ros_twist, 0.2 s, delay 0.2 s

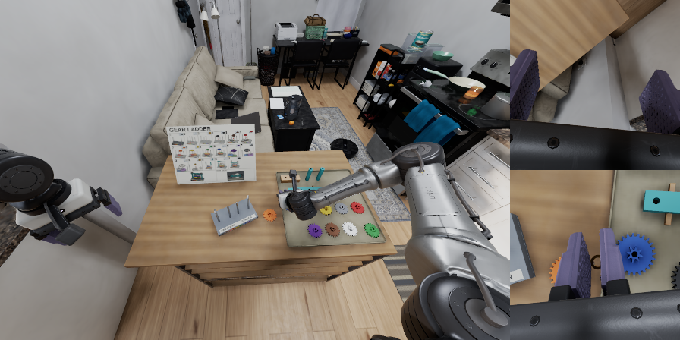R 438 -396 120, 65 -28 -71, -40 -92 0, 13. L 585 137 375, 0 0 -100, 0 100 0, 94. Base. Head -40 50. Camera 219 -49 750, 49 -41 -77, -64 -77 0

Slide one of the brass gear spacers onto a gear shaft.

right_twist: {linear: {x: 0.069, y: 0.219, z: 0.040}, angular: {x: -0.01, y: 0.00, z: 0.17}}
right_gripper: {position: 0.000}
left_twist: {linear: {x: 0.000, y: 0.000, z: 0.000}, angular: {x: 0.00, y: 0.00, z: 0.00}}
left_gripper: {position: 0.094}
cmd_vel: {linear: {x: 0.000, y: 0.000}, angular: {z: 0.00}}
head: {pan: 0.00, tilt: 0.00}
